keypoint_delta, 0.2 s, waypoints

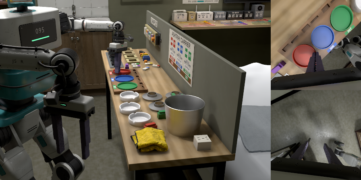R -176 478 753, 0 100 0, -93 0 37, 70. L -106 562 1739, -6 99 -11, -45 -12 -88, 3. Base. Camera 606, 0 36 93, 100 0 0

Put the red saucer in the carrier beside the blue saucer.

R500500500500500500500500500 L497504495507502514503500507 B500500500
